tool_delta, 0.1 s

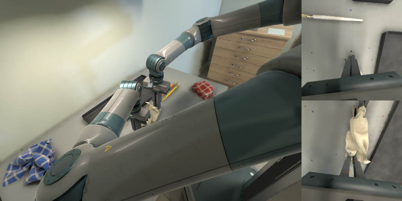R 8 569 580, 0 100 0, -88 0 47, 13. L -91 581 411, 0 100 0, -90 0 43, 3. Base. Camera 1378, -3 67 74, 100 5 0

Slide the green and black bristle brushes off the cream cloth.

R483502489500500501510 L500500500500500500498 B500500500
